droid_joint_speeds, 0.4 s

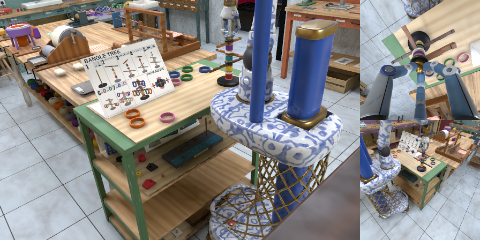R joints 84 17 60 103 -15 68 -51, 403 -221 1122, 2 0 -100, 85 53 2, 15, tips 0 -15 144, 13 8 145, -13 10 145. Torso joints 578. Base. Camera -629 960 1560, 67 -53 -51, -65 -76 -7

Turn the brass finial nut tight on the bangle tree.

[-0.24, -0.10, -0.33, 0.01, 0.14, -0.03, 1.98, 1.00, 0.000, 0.005, -0.002, -0.007, -0.002, -0.005, 0.006, -0.005, -0.005, 0.000, 0.000, 0.000, 0.000]
